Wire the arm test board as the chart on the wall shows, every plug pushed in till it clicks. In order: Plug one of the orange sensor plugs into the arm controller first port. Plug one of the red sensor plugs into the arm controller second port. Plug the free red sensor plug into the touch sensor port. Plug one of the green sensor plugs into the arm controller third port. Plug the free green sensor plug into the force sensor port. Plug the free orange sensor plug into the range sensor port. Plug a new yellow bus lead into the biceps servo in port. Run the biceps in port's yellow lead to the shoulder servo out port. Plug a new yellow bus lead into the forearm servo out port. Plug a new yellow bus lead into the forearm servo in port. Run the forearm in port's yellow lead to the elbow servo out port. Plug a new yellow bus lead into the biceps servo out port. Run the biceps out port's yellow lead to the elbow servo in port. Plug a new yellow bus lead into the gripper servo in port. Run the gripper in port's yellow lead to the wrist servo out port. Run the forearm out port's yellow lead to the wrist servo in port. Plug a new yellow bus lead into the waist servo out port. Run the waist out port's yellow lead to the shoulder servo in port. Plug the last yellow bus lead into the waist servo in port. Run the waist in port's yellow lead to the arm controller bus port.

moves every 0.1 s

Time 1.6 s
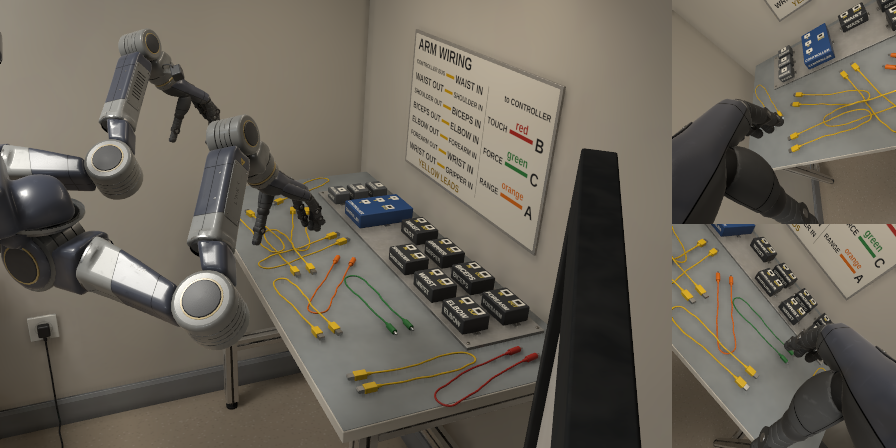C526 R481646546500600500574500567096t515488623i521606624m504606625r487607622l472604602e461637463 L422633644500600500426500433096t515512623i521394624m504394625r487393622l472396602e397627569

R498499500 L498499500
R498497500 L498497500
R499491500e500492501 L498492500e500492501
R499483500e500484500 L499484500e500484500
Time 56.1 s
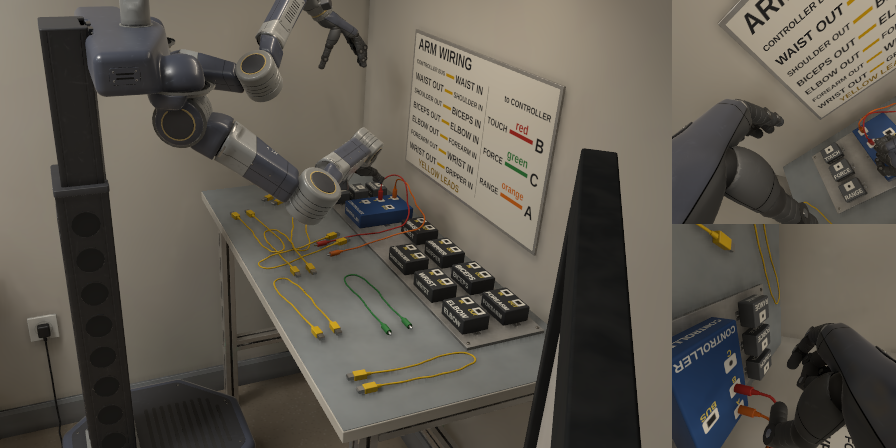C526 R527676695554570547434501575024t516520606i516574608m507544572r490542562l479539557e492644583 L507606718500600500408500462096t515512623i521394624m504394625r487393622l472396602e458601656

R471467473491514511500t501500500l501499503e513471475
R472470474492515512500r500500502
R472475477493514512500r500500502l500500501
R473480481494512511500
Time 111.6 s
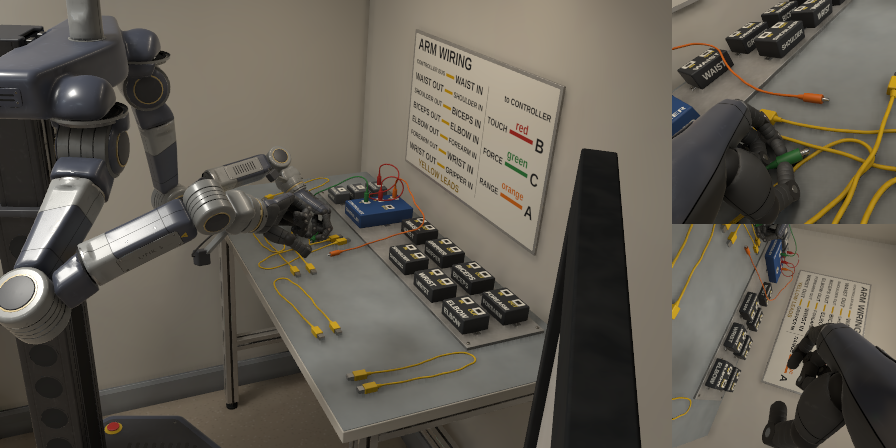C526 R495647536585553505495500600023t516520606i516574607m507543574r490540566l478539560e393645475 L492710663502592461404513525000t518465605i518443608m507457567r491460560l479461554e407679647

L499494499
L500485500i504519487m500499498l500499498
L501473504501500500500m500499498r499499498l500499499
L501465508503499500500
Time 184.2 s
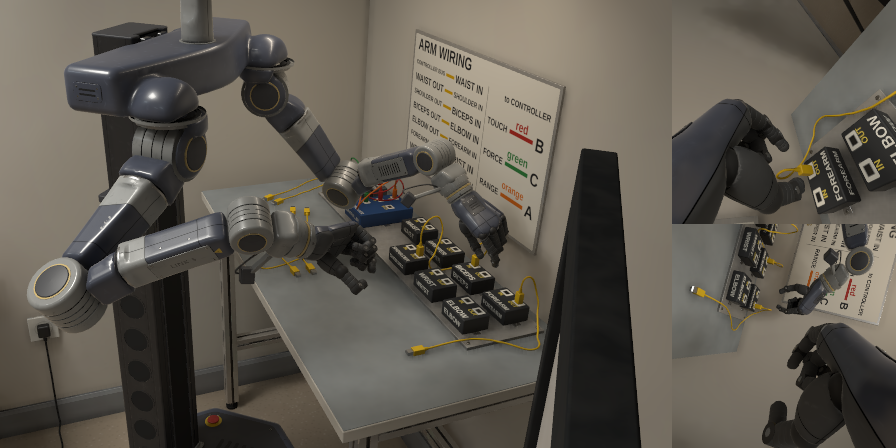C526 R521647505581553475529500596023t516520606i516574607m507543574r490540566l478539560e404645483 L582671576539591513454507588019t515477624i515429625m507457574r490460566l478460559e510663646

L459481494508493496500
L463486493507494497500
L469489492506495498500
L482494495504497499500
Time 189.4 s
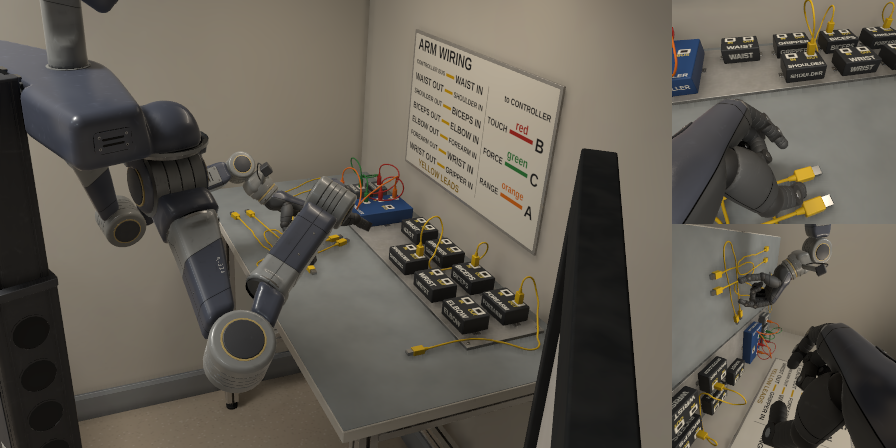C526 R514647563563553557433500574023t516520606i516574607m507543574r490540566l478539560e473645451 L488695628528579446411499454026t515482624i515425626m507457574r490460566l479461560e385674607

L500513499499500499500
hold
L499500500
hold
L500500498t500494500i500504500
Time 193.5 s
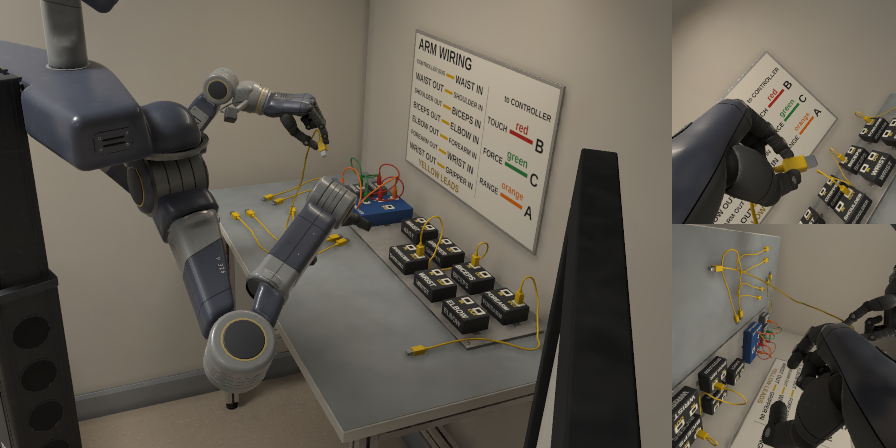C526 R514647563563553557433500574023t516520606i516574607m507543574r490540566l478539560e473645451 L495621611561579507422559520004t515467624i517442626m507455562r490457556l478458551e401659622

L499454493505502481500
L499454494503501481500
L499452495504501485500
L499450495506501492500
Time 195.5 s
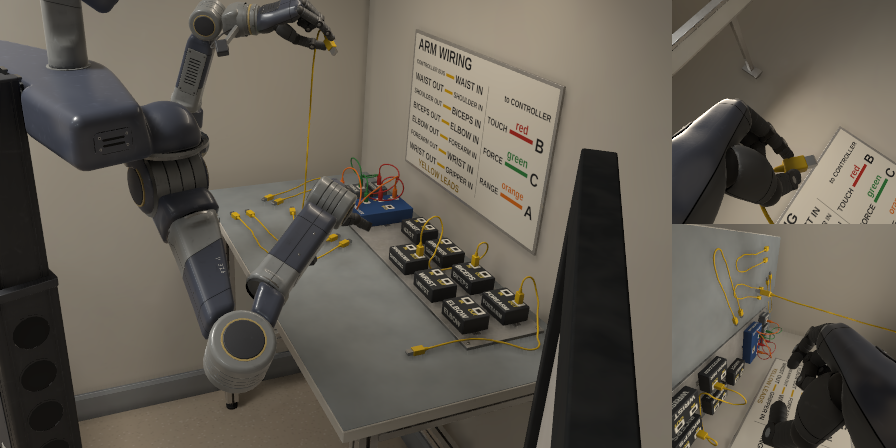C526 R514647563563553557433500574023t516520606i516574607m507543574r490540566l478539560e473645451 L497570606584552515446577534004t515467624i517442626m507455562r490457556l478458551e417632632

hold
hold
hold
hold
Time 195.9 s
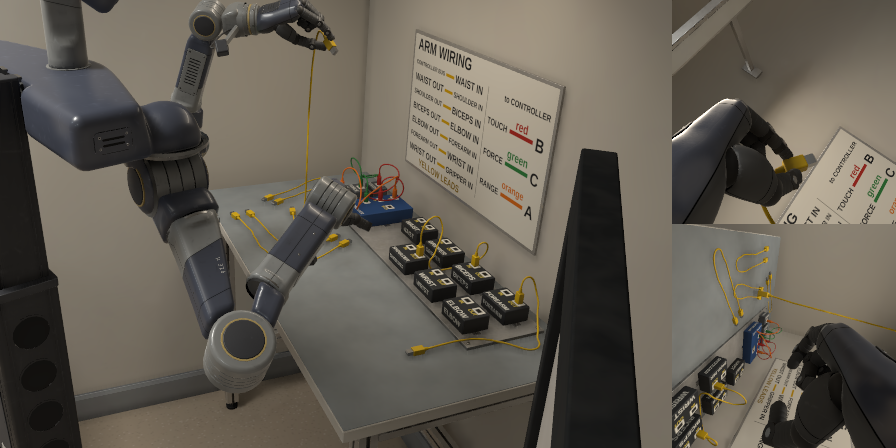C526 R514647563563553557433500574023t516520606i516574607m507543574r490540566l478539560e473645451 L497570606584552514446577534004t517468624i516442626m507455562r490457556l478458551e417632632

hold
B500501499
B501503495
B503508487
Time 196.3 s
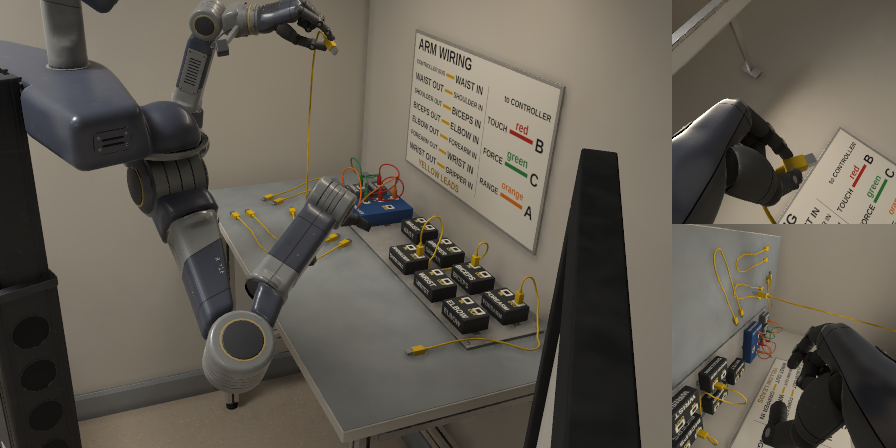C526 R514647562563553557433499574023t516520606i516574607m507543574r490540566l478539560e472645451 L497570606584552514446577535004t517468624i516442626m507455562r490457556l478458551e418632632

B505513479
L497500503500500500500 B506517472
Lt500482494 B508521466
B510525459
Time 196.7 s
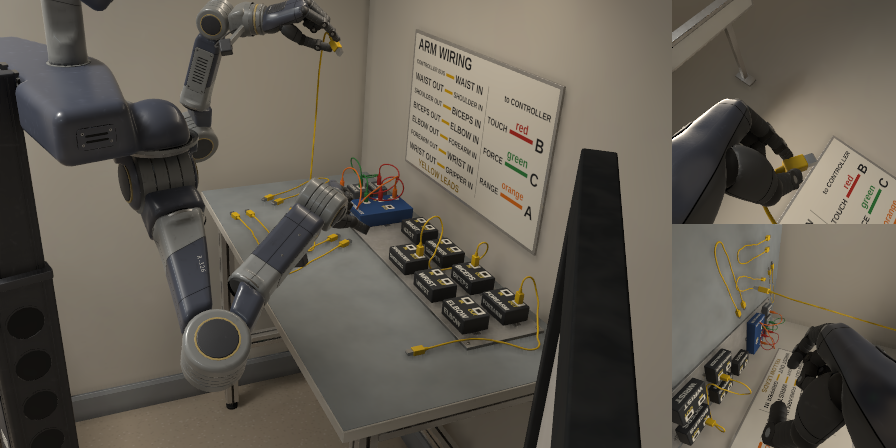C526 R514647559567553552439500580023t516520606i516574607m507543574r490540566l478539560e463645451 L500570605585552507449577539004t517468624i516442626m507455562r490457556l478458551e423632637

B511529452
B513532445
B515535440
B516538436
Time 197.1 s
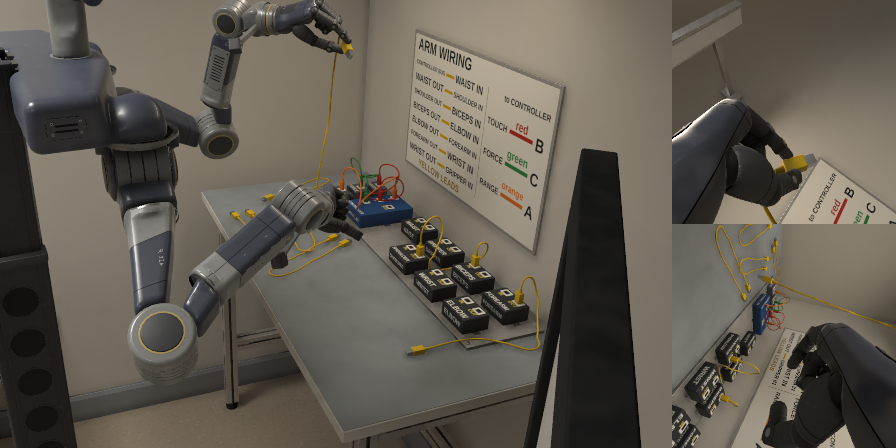C526 R512647553575553540453500589023t516520606i516574607m507543574r490540566l478539560e444645454 L506570599585552493457577547004t516468624i516442626m507455562r490457556l478458551e436632644

B517541431
B518543427
B519545424
B519547422
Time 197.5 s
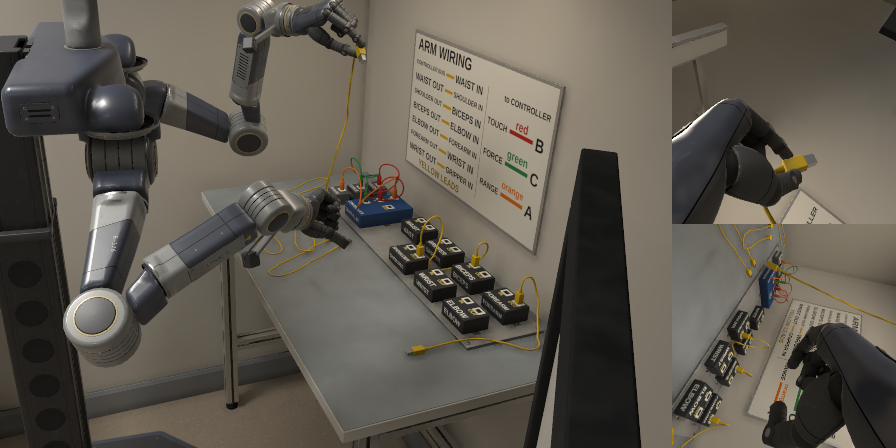C526 R508647545582553522474500597023t516520606i516574607m507543574r490540566l478539560e420645464 L513570591581552474468577556004t516468624i516442626m507455562r490457556l478458551e454632651

B520548420
B521548419
B521548418
B521548418
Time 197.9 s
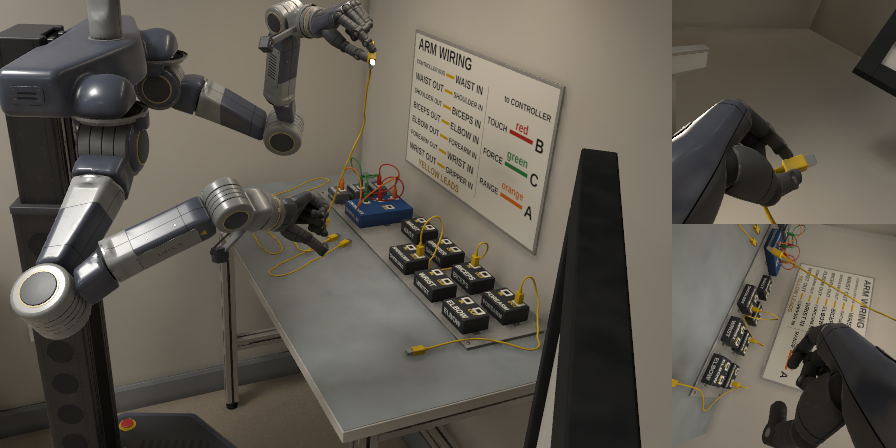C526 R502647537585553501499500600023t516520606i516574607m507543574r490540566l478539560e396645481 L518570581572552455483577562004t516468624i516442626m507455562r490457556l478458551e476632653

B521547419
B520546421
B519545424
B518544427
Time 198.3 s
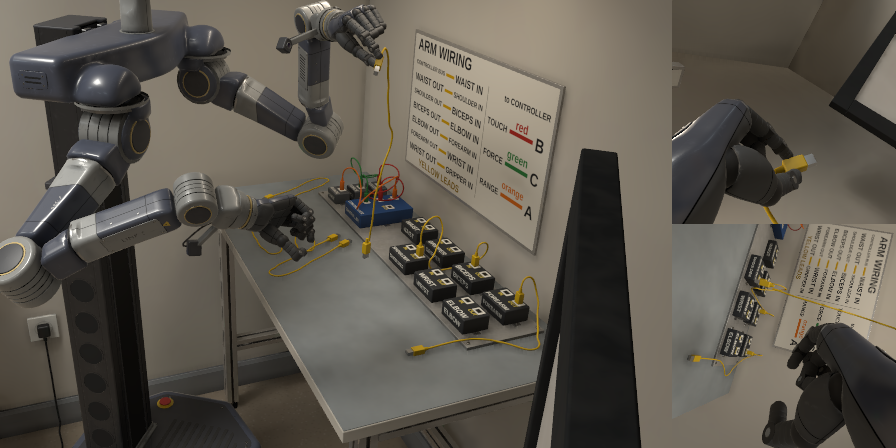C526 R494647531583553480523500597023t516520606i516574607m507543574r490540566l478539560e378645502 L520570570559552439498577564004t516468624i516442626m507455562r490457556l478458551e497632650

B517541431
B516539435
B515536440
B513533445
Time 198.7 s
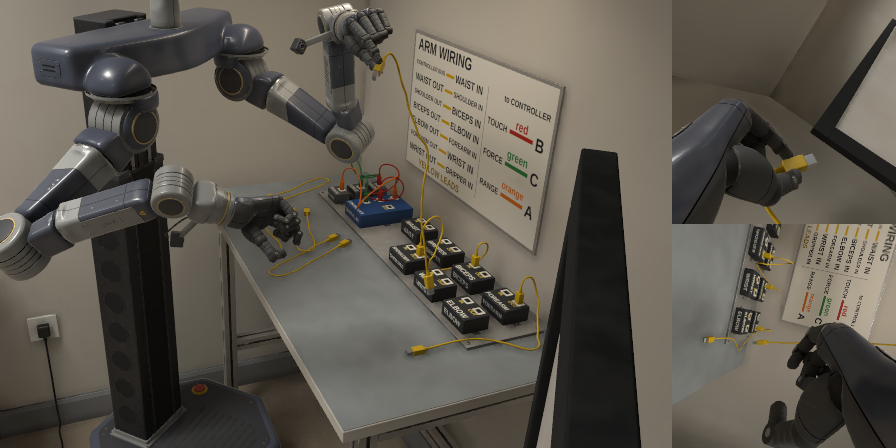C526 R487647528577553464543500590023t516520606i516574607m507543574r490540566l478539560e367645523 L520570561545552428511577563004t516468624i516442626m507455562r490457556l478458551e513632643

B512529451
Lt499482494i503517493 B510525457
B508521464
B506518471
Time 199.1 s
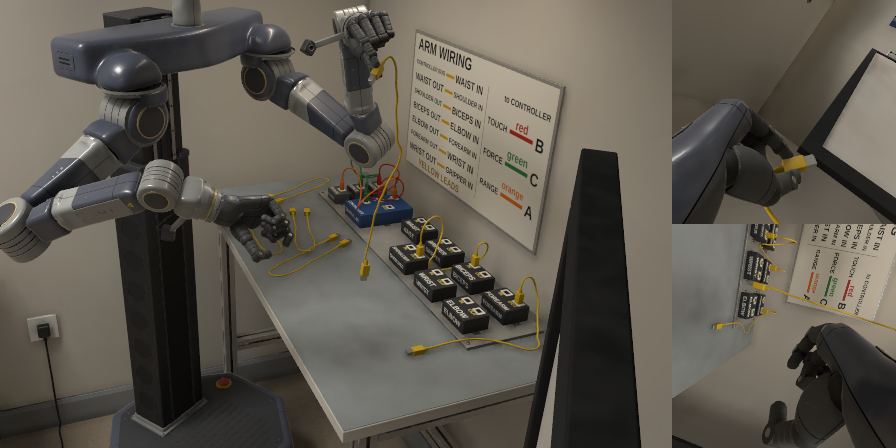C526 R481647526571553454555500584023t516520606i516574607m507543574r490540566l478539560e362645538 L519570554535552422520577561004t515468624i516442626m507455562r490457556l478458551e523632637

B505513478
B503509486
B502504493
Lt503482494
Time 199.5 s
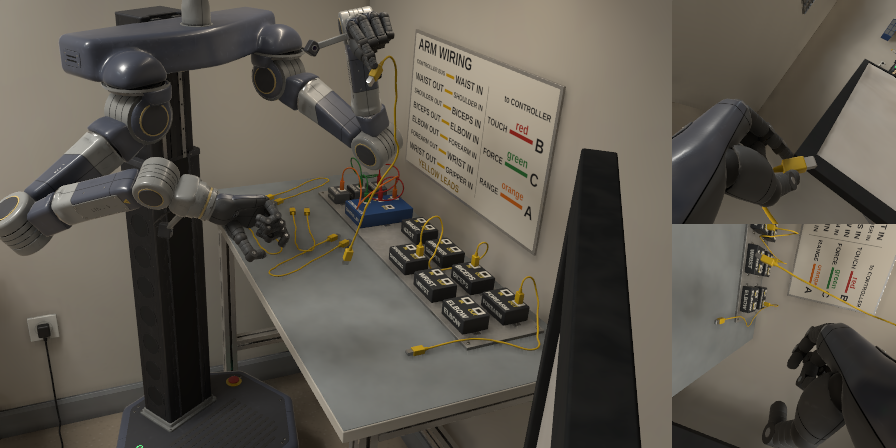C526 R480647526569553450559500581023t516520606i516574607m507543574r490540566l478539560e361645543 L519570552531552421523577560004t514467624i516442625m507455562r490457556l478458551e527632635

hold
hold
hold
hold
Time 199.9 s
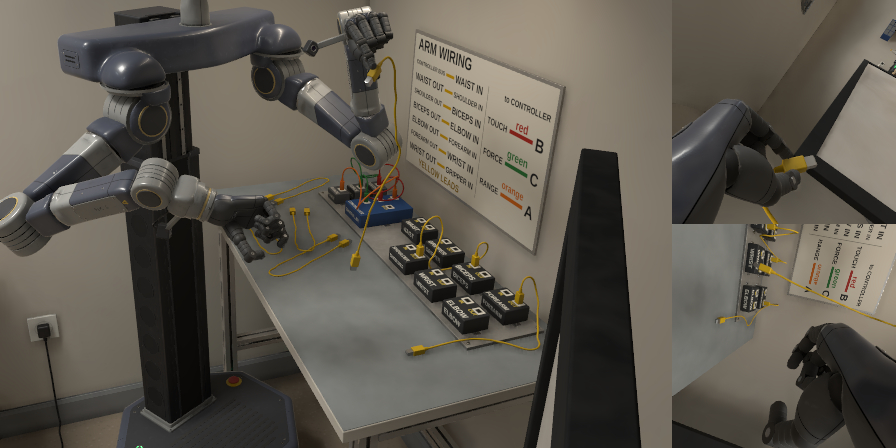C526 R479647525569553451559499581023t516520606i516574607m507543574r490540566l478539560e361645543 L518570552531552421523577560004t515468624i516442625m507455562r490457556l478458551e527632635

hold
hold
hold
hold
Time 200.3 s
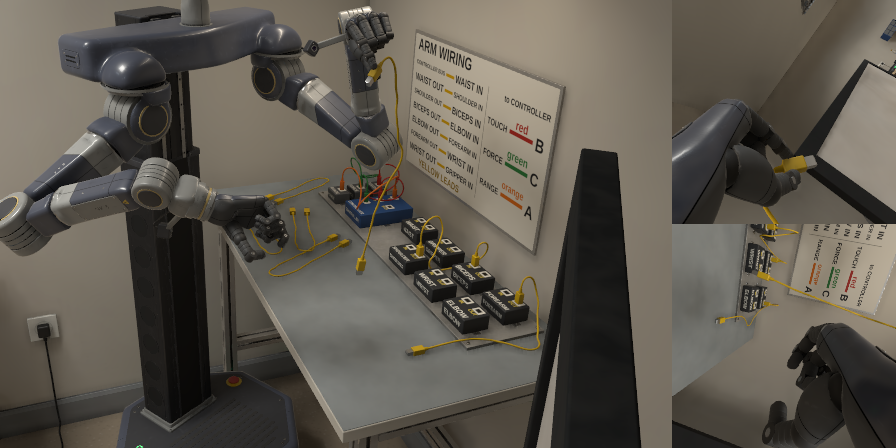C526 R479647525569553451559500581023t516520606i516574607m507543574r490540566l478539560e361645543 L518570552531552421523577560004t515468624i516442625m507455562r490457556l478458551e527632635

hold
hold
L500508502500499500500
L500518502
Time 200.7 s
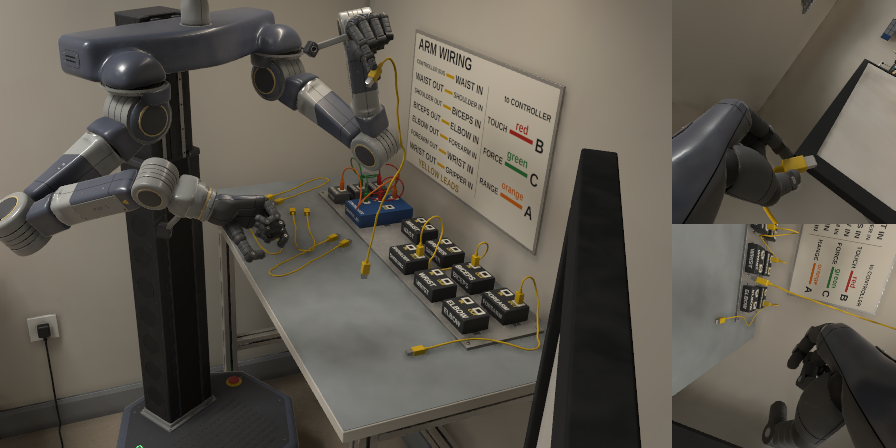C526 R479647525569553451559500581023t516520606i516574607m507543574r490540566l478539560e361645543 L519571552532553421522577560004t515468624i516442625m507455562r490457556l478458551e527634635

L500527503500498499500
L502534503500496499500
L505543504499495499500
L508550505500494499500
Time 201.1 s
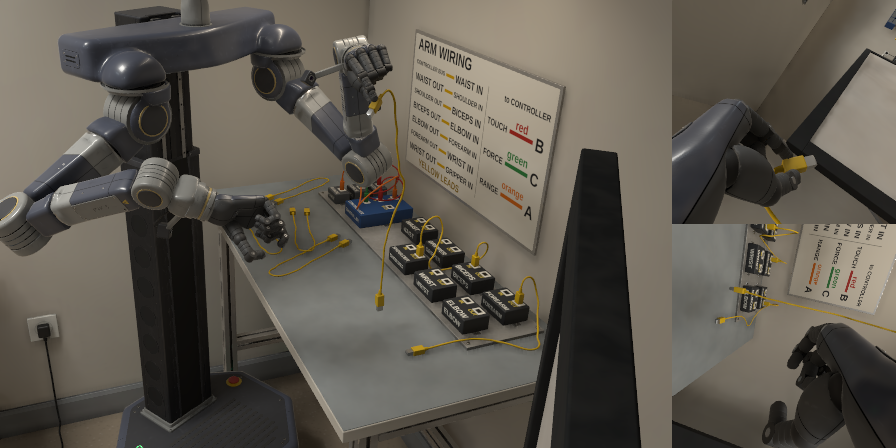C526 R479647525569553451559500581023t516520606i516574607m507543574r490540566l478539560e361645543 L520586552537552423520577561004t515468624i516442625m507455562r490457556l478458551e521648641

L512553507503492498500
L515554508506490497500
L518552509511490496500
L521549510515490495500
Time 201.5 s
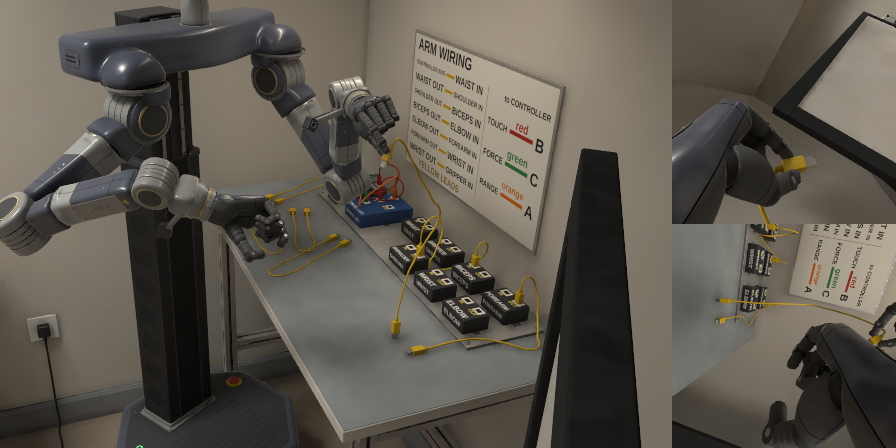C526 R479647526569553451559500581023t516520606i516574607m507543574r490540566l478539560e361645543 L527610556549556433514570570004t515468624i516442625m507455562r490457556l478458551e511663651

L525547511516489495500
L528547512516488496500
L531545514515487496500
L533543515513487496500
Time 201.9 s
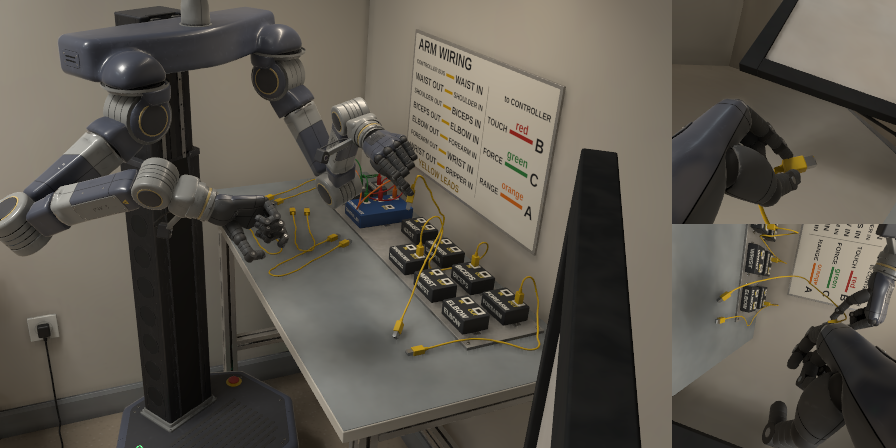C526 R479647525569553451559500581023t516520606i516574607m507543574r490540566l478539560e361645543 L540632561563565458505551586004t515468624i516442625m507455562r490457556l478458551e506668657

L535542515512488497500
L537540516512488497500
L539538517512487498500
L540537517513487498500
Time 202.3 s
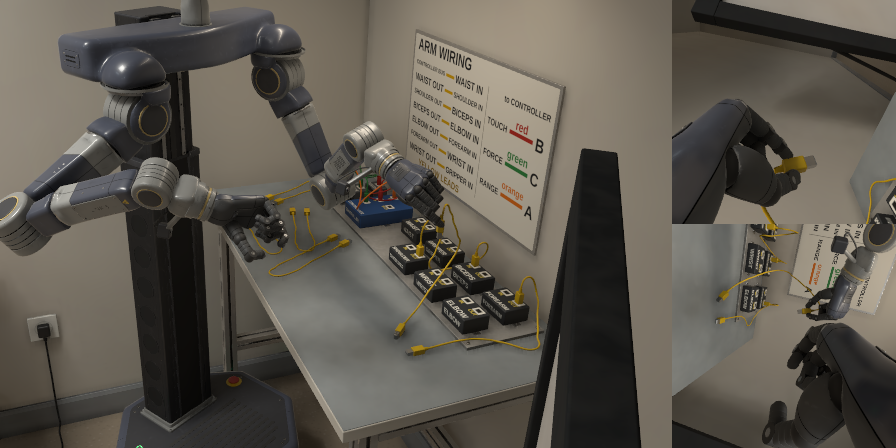C526 R479647526569553451559500581023t516520606i516574607m507543574r490540566l478539560e361645543 L557650568572568484489534593004t515468624i516442625m507455562r490457556l478458551e502670660

L541535517513488499500e507497502
L542535518512489499500e509495501
L542535518511489500500
L541533518511490500500
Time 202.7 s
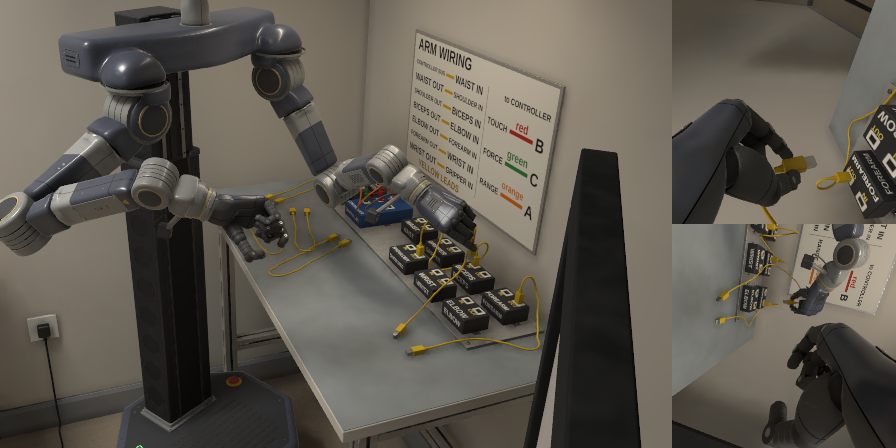C526 R479647526569553450559500581023t516520606i516574607m507543574r490540566l478539560e361645543 L576666576573567510473516595004t515468624i516442625m507455562r490457556l478458551e505669660

L538531517510491500500
L535529515508493500500t504482494
L529526513505495500500
L524523511503497500500
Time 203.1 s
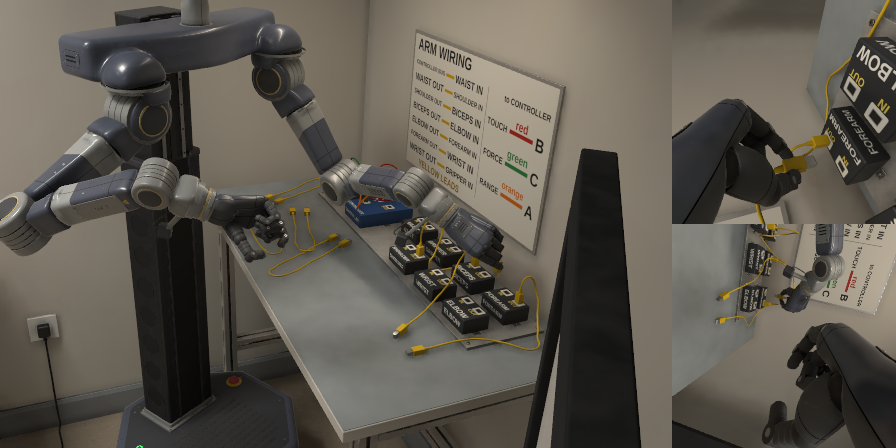C526 R479647525569553450559500581023t516520606i516574607m507543574r490540566l478539560e361645543 L592680583571565527462504592004t516468624i516442625m507455562r490457556l478458551e509666659

L518519509
L513514507
L507508504
hold
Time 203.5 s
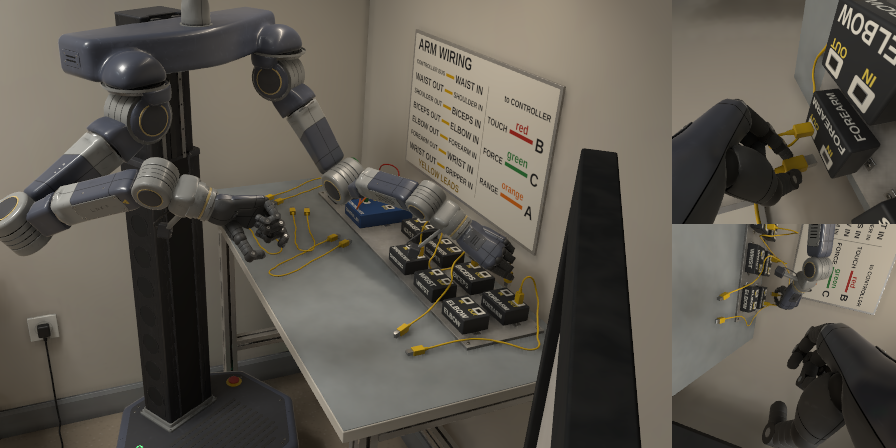C526 R479647526569553450559500581023t516520606i516574607m507543574r490540566l478539560e361645543 L598687586571565528461502592004t516468624i516442625m507455562r490457556l478458551e510665659

hold
L499499501
Lt501482494i503516494
hold
hold
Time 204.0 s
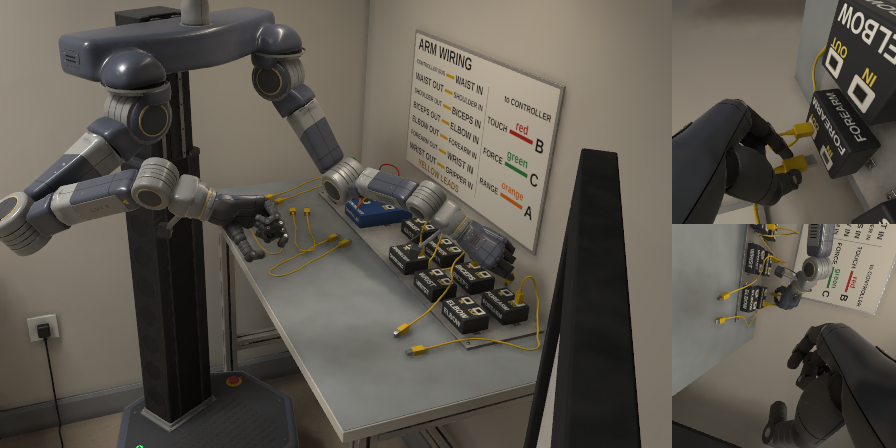C526 R479647526569553451559500581023t516520606i516574607m507543574r490540566l478539560e361645543 L599687586571565528461503592004t516468624i516442626m507455562r490457556l478458551e510665659

L499499500
hold
hold
hold
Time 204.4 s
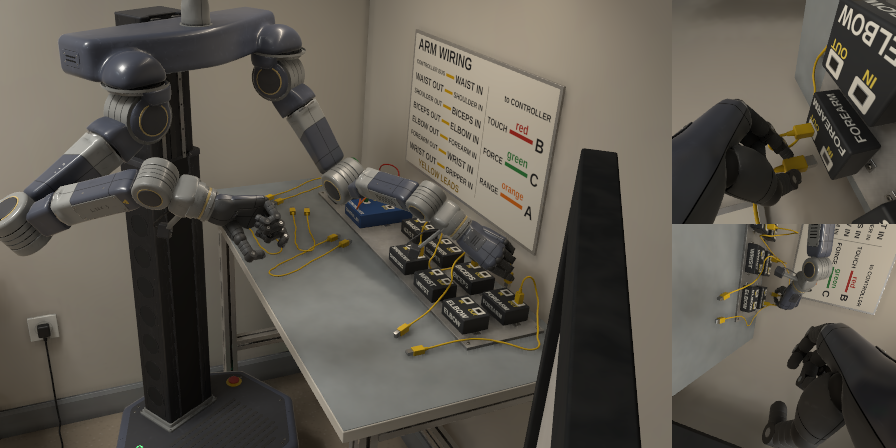C526 R479647526569553451559500581023t516520606i516574607m507543574r490540566l478539560e361645543 L598687586571565528461503592004t516468624i516442626m507455562r490457556l478458551e510665659

L500502501501499501500
L501506501
L501507501
L500506501
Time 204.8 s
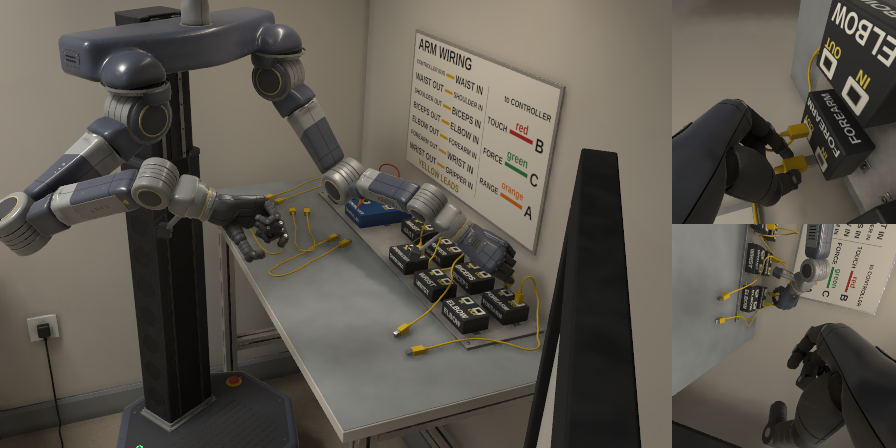C526 R479647526569553451559500581023t516520606i516574607m507543574r490540566l478539560e361645543 L599689586570565529460501592004t516468624i516442626m507455562r490457556l478458551e510665658

L499505501
L499504501
L499503501
L499502501
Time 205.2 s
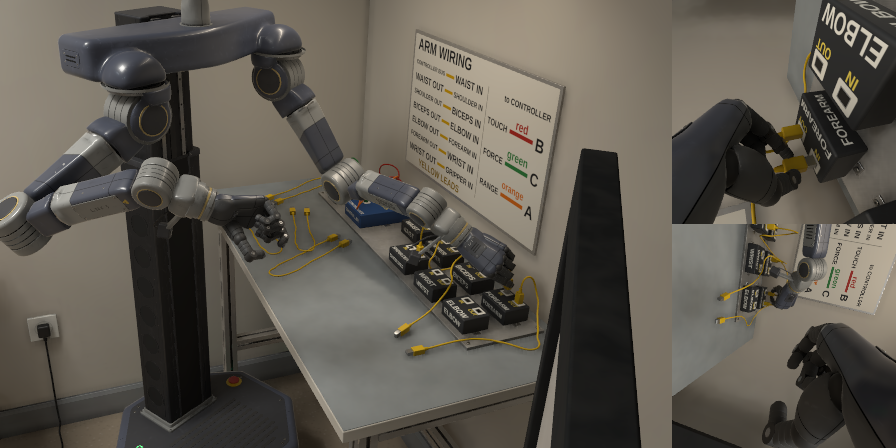C526 R479647526569553450559500581023t516520606i516574607m507543574r490540566l478539560e361645543 L599691585570565529460502592004t515468624i516442626m507455562r490457556l478458551e510665658

hold
hold
hold
hold
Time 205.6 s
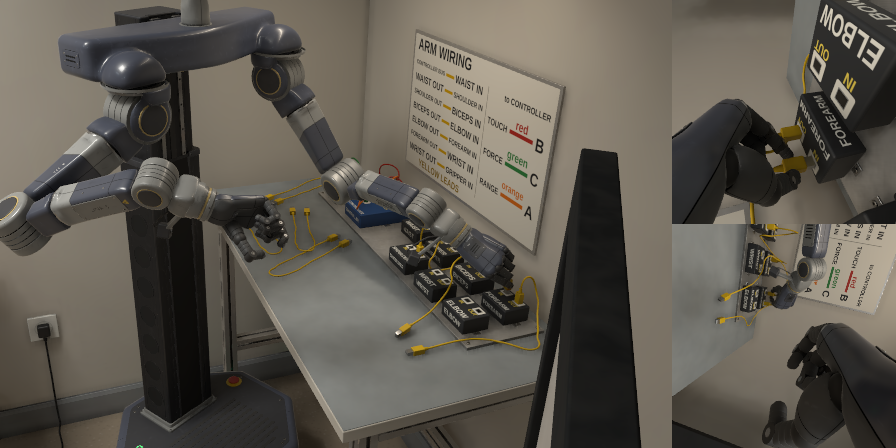C526 R479647526569553451559500581023t516520606i516574607m507543574r490540566l478539560e361645543 L599691585570565529461502592004t515467624i516442626m507455562r490457556l478458551e510666658

L501499502497499507500
L502498503494499515500
L503497504493500517500
L503497503493501517500
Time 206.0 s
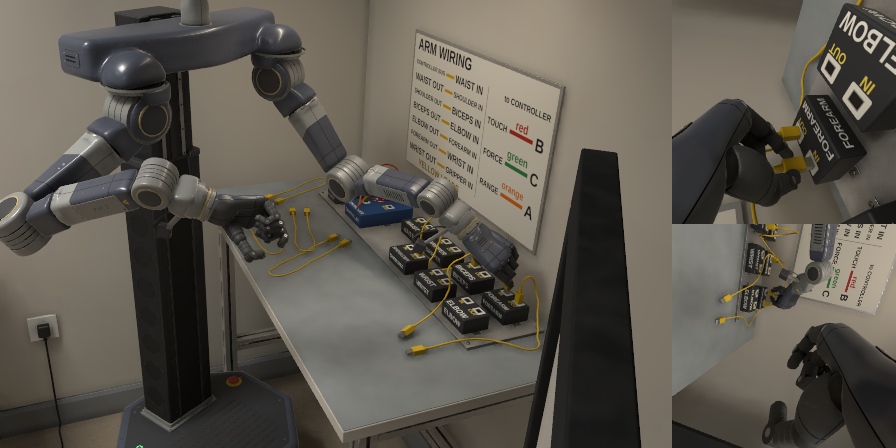C526 R479647525569553451559500581023t516520606i516574607m507543574r490540566l478539560e361645543 L599691586557578525460501591004t515467624i516442626m507455562r490457556l478458551e513663658

L502498503492500517500t504482494
L502498503492500517500
L502498502493500517500
L502499502493500516500
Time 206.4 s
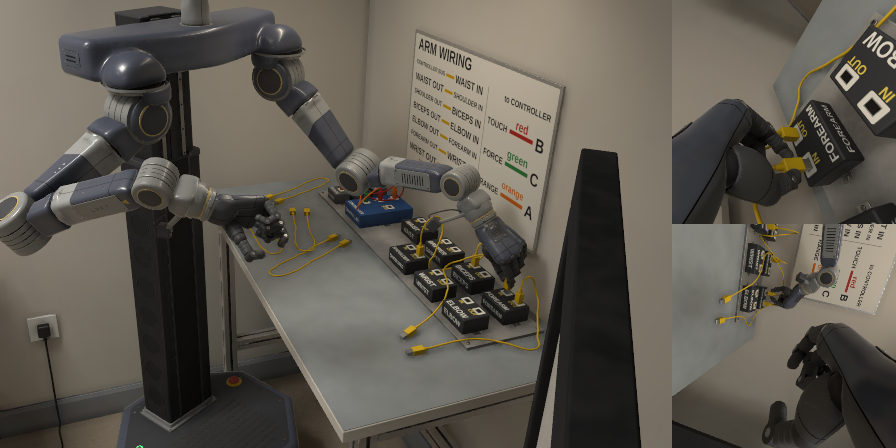C526 R479647526569553450559500581023t516520606i516574607m507543574r490540566l478539560e361645543 L600690586535592515460500592004t516467624i516442626m507455562r490457556l478458551e519657656

L500501501495500510500
L499503501
L498505501
L498507501
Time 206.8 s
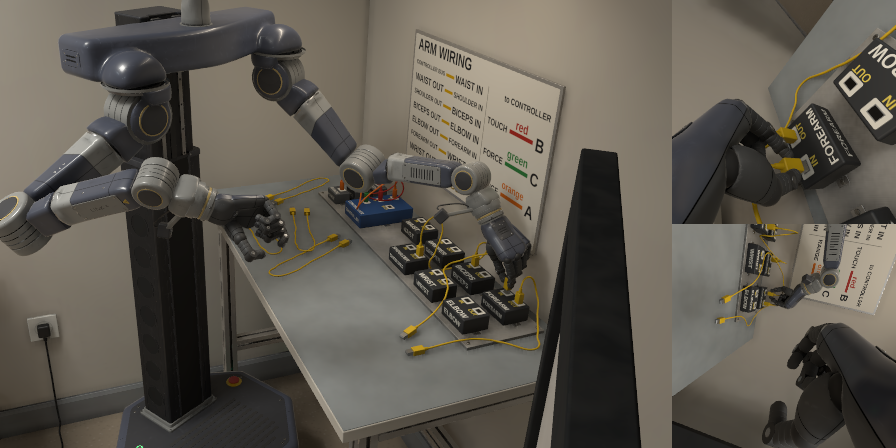C526 R479647526569553450559500581023t516520606i516574607m507543574r490540566l478539560e361645543 L600691586527596511460501592004t515467624i516442626m507455562r490457556l478458551e521655656

hold
hold
hold
hold
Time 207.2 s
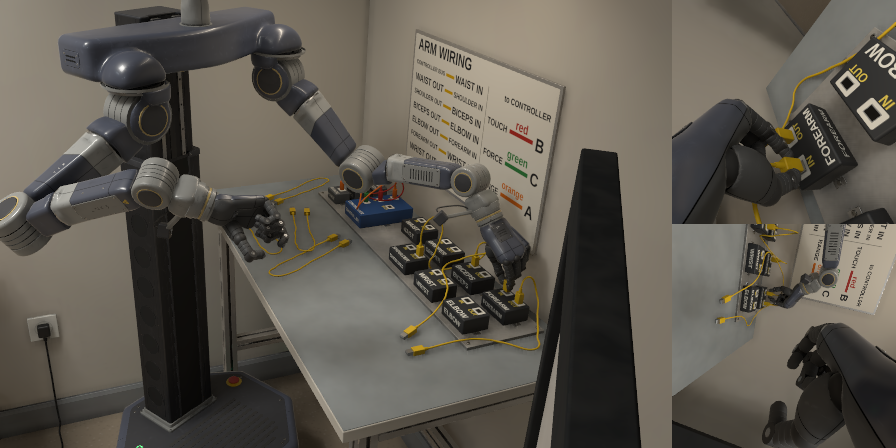C526 R479647526569553451559500581023t516520606i516574607m507543574r490540566l478539560e361645543 L599692586527596511460501592004t516467624i516442626m507455562r490457556l478458551e521656656

hold
L500503502497500499500t504474489i504525488m500500501r500500501
L499503503494500497500t505467485i506532483
L499503503493500497500t505466484i506533482
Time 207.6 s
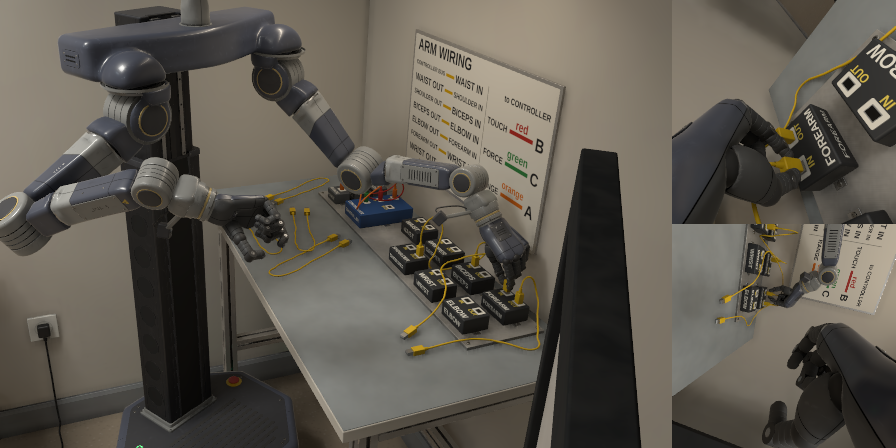C526 R479647526569553451559500581023t516520606i516574607m507543574r490540566l478539560e361645543 L599692586529596507460506591003t515466624i516442626m507455563r490457556l478458551e519658657

L499503503494500497500r500500499
L500504502496500498500t504466484i507534481m500500499
L500505501
L500507501
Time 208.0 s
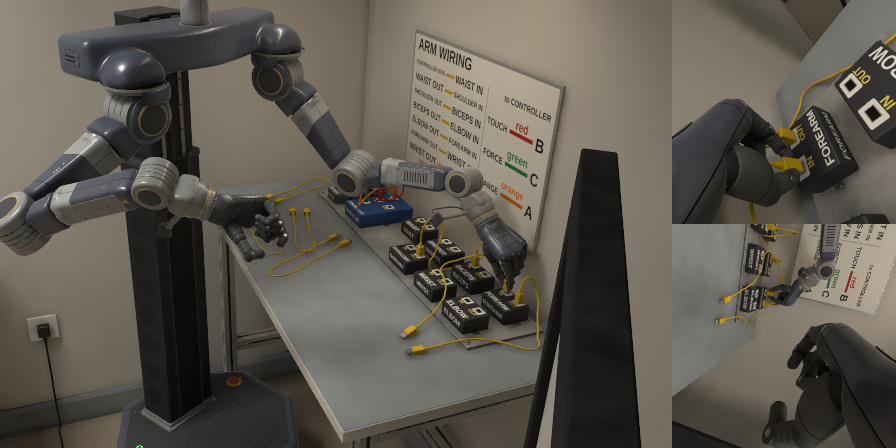C526 R479647526569553450559500581023t516520606i516574607m507543574r490540566l478539560e361645543 L599692586531595501460512591003t514466624i516442626m507455563r490457556l478458551e517660659

L500509501
L499511502
L499513502
L500514502
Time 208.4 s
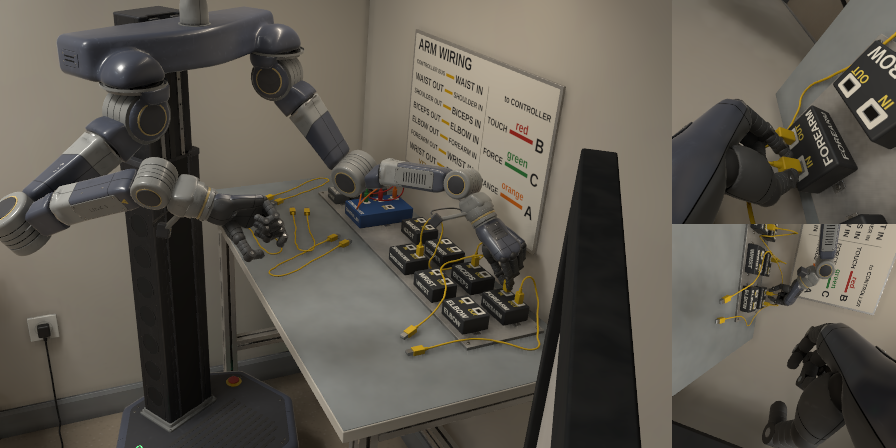C526 R479647526569553450559500581023t516520606i516574607m507543574r490540566l478539560e361645543 L599693586532595500460513591002t513466624i516442626m507455562r490457556l478458551e516660659

L500515502
L500514502
hold
L500513503
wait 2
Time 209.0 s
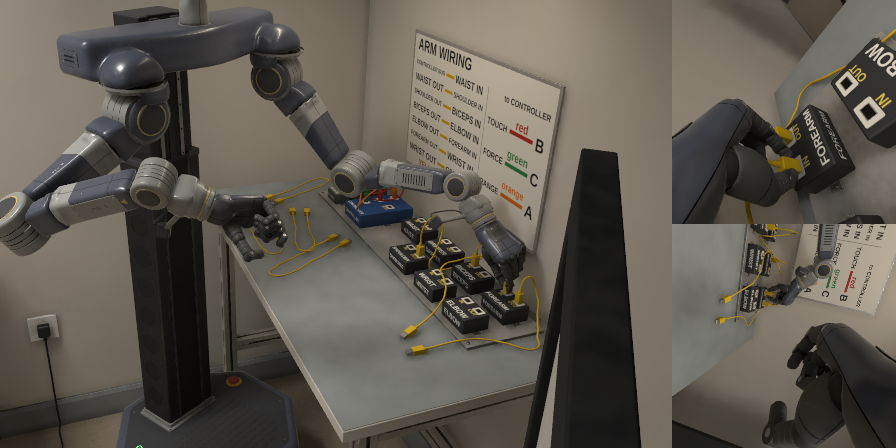C526 R479647526569553450559499581023t516520606i516574607m507543574r490540566l478539560e361645543 L599694586532595500460513591002t513465624i516442626m507455562r490457556l478458551e516661659

L500504502t503482494i503519493
L500497502500500500500t500501500i500501500
L500496501t500502500i500499500
L499495501t500503500i500498500
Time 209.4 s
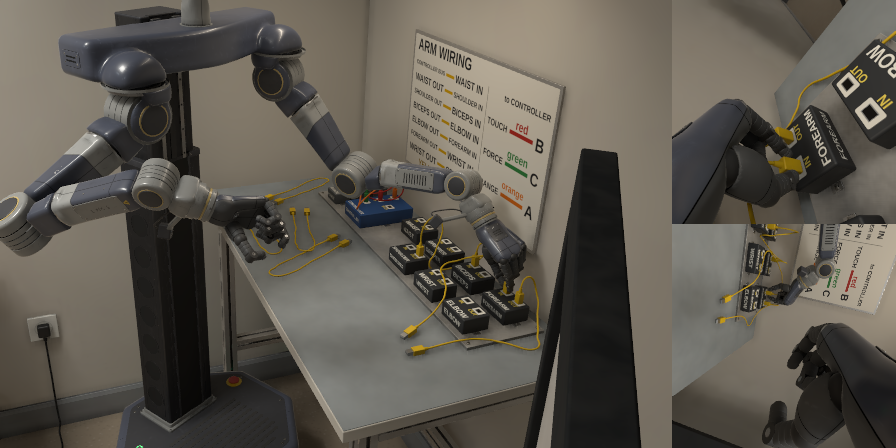C526 R480647525569553451559500581023t516520606i516574607m507543574r490540566l478539560e361645543 L599693586531595500460513591005t513468624i515440626m507455562r490457556l478458551e516661659

L497490502t500503499i500497499
L494483502t500507500i499492499m500500502r500501502l500501501
L489477501t501508501i499489499m500501507r500503503l501502505
L483473501501499499500i500492500m500501505r500502506l500501504
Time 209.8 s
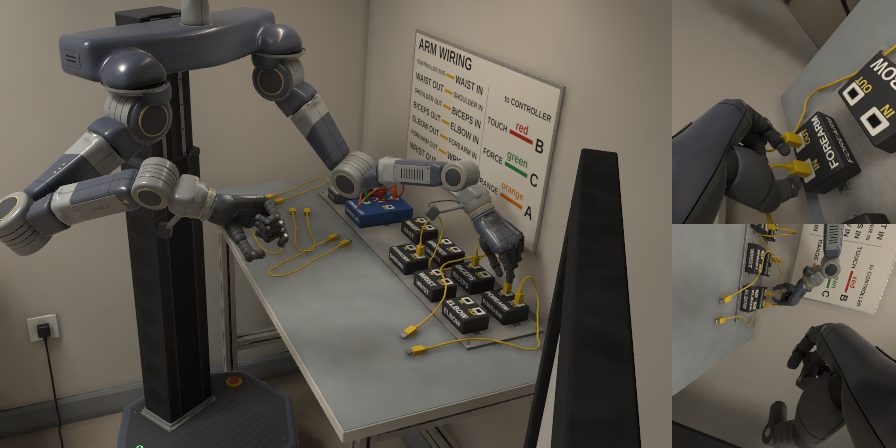C526 R479647526569553450559500581023t516520606i516574607m507543574r490540566l478539560e361645543 L596687587532595500460514591015t513474624i515432625m507456565r490458558l478460552e516661660

L475470500503497498500t501503500i500497500m499501507r500501504l500501503e497503503
L467468499505496497500t501501500m499500506l500501504
L459470498507494496500r500500502l501501504
L455472497509493495500r500500502l501500504
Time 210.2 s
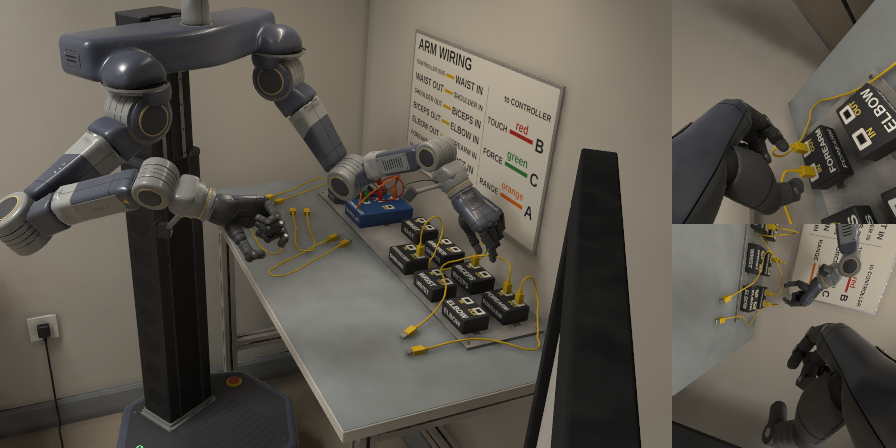C526 R479647526569553450559500581023t516520606i516574607m507543574r490540566l478539560e361645543 L583673587536593508455510589019t514477624i515429625m506457573r490460562l478461558e513664660

L456477496509493495500i500501500r500500502
L459481494509494496500m500500501r500500502
L463485493508495497500r500500502
L469489493506495497500r500500502
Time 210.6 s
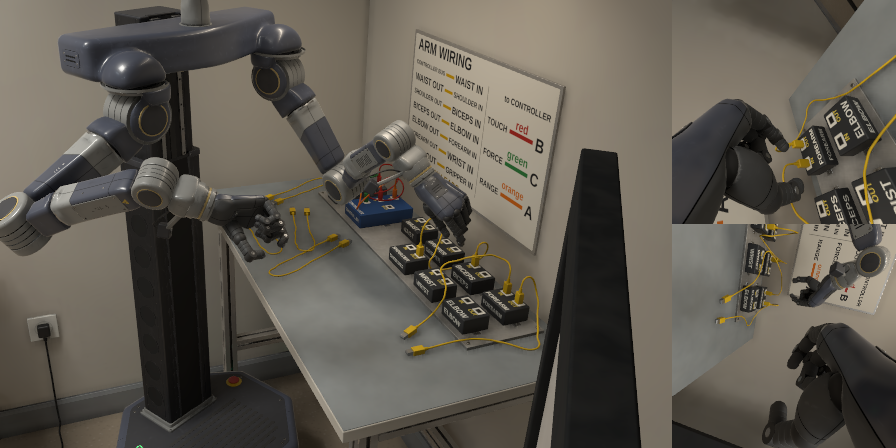C526 R479647526569553451559500581023t516520606i516574607m507543574r490540566l478539560e361645543 L565665585541588523448502585019t515477624i515429625m506457574r490460565l479461560e511664655

L482494495504497498500
hold
hold
L500500502
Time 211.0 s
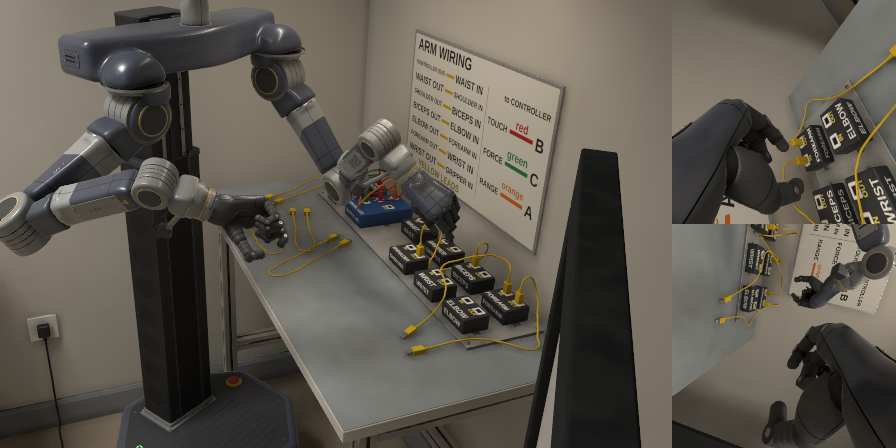C526 R479647525569553451559500581023t516520606i516574607m507543574r490540566l478539560e361645543 L561663584542586527445500584019t515477624i515429625m506457574r490460566l479461560e511663652

hold
Lt500503501i499495501
Lt500514502i499484502
Lt501526501i500474501
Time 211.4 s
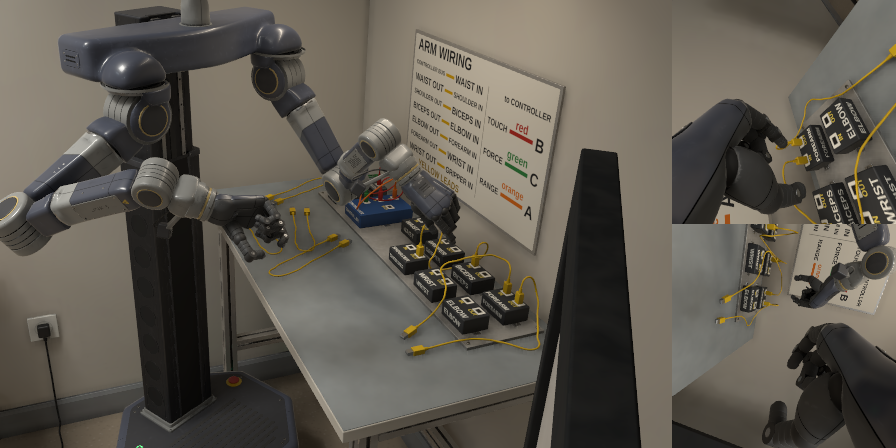C526 R479647526569553451559500581023t516520606i516574607m507543574r490540566l478539560e361645543 L560663584542586527446500584033t514485626i514418627m506457574r490460566l479461560e511663652

Lt501528498i501475498
Lt501522496i501481496
Lt500512497
hold
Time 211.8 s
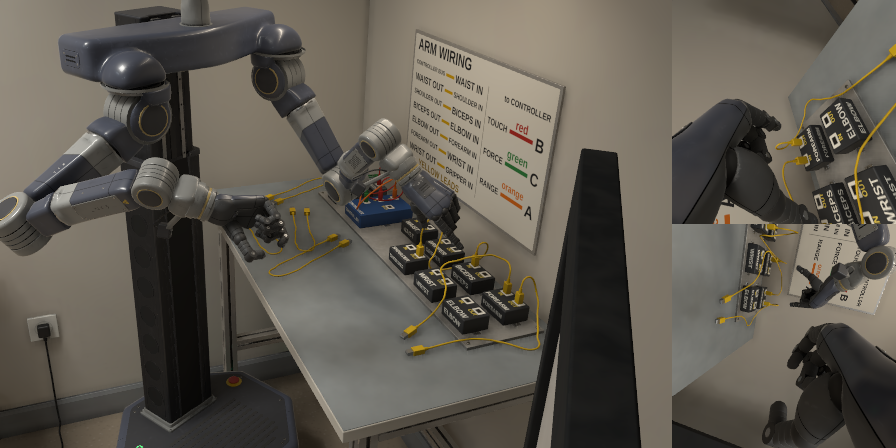C526 R479647526569553451559500581023t516520606i516574607m507543574r490540566l478539560e361645543 L561663584542586527446500584070t515512623i515396624m506457574r490460566l479461560e511663652

Li500497499
hold
L499499501499500501500t500492501i500503501
L498500498496499506500t500488501i500512501
L497503494492498511500t500486501
